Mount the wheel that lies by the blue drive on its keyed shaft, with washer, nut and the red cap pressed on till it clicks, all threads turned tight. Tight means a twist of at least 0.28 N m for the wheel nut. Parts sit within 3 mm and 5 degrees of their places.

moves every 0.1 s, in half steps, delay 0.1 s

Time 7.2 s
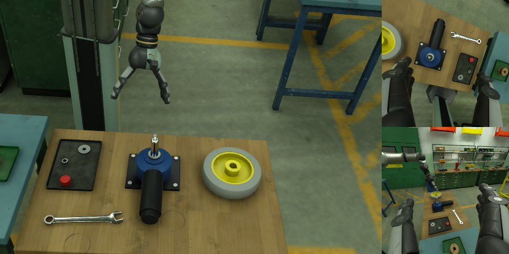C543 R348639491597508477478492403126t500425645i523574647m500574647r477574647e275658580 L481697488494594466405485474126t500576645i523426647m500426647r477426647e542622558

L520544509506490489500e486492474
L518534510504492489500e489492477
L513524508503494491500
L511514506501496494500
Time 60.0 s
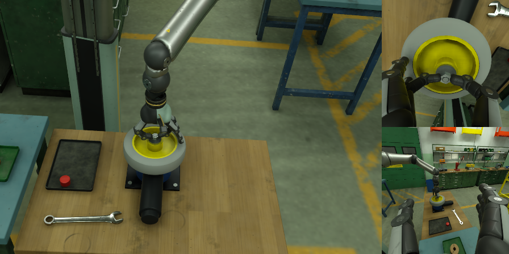C543 R348638491597508477478492403126t500425645i523574647m500574647r477574647e275658580 L492734483501600500401501485014t500517628i523422645m500485630r477423645e529626536

L498498502500584502500
L498498502500560502500
L500498502500532500500
hold
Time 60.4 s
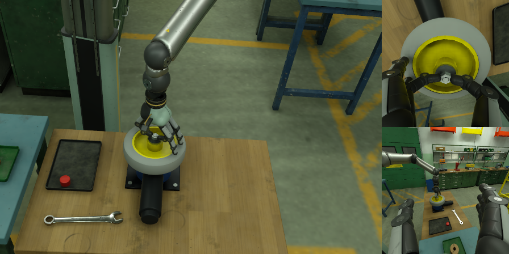C543 R348639491597508477478492403126t500425645i523574647m500574647r477574647e275658580 L492734483500600500408500539014t500517629i523422645m500486630r477423645e529625536

hold
L498498502500498500500t500496498m500508496
L498498502500494500500t500499499m500503499
L498498502500490500500t500501500m500500501
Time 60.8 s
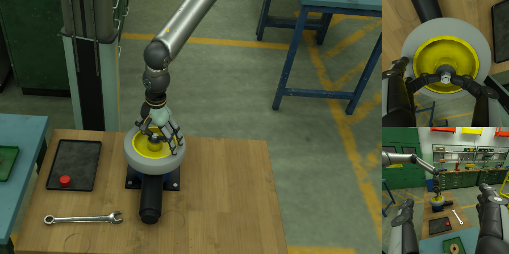C543 R348638491597508477478492403126t500425645i523574647m500574647r477574647e275658580 L492734483501600500408501540014t500518629i523422645m500485630r477423645e529625536

L498498502500482500500m500499500
L500498502500464500500t500501500
L500498502500442500500t500501500m500499499
L501498504500418498500t500504500i500495498m500497499r500495498
